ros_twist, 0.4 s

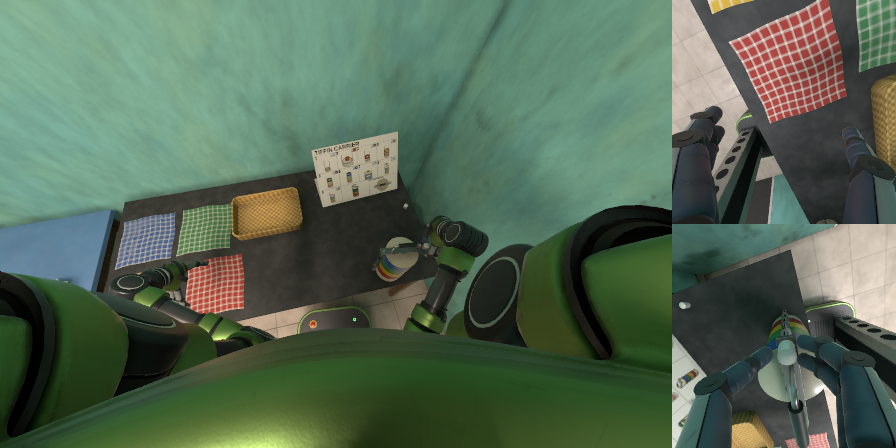R 332 -350 290, -1 0 -100, -99 10 1, 25, tips 0 -21 145, 12 22 147, -12 21 147. L 298 471 229, 0 0 -100, 94 -35 0, 126, tips 0 75 145, 12 -74 147, -12 -74 147. Base. Camera 93 -6 1027, 43 -5 -90, -11 -99 0

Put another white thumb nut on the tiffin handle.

right_twist: {linear: {x: 0.003, y: 0.001, z: 0.009}, angular: {x: 0.00, y: 0.00, z: 0.00}}
right_gripper: {position: 0.026}
right_thumb: {thumb_x: 0.000, thumb_y: -0.003, thumb_z: 0.000}
right_index: {index_x: 0.000, index_y: -0.009, index_z: -0.001}
right_middle: {middle_x: 0.000, middle_y: 0.000, middle_z: 0.000}
left_twist: {linear: {x: 0.000, y: 0.000, z: 0.000}, angular: {x: 0.00, y: 0.00, z: 0.00}}
left_gripper: {position: 0.126}
left_thumb: {thumb_x: 0.000, thumb_y: 0.000, thumb_z: 0.000}
left_index: {index_x: 0.000, index_y: 0.000, index_z: 0.000}
left_middle: {middle_x: 0.000, middle_y: 0.000, middle_z: 0.000}
cmd_vel: {linear: {x: 0.000, y: 0.000}, angular: {z: 0.000}}
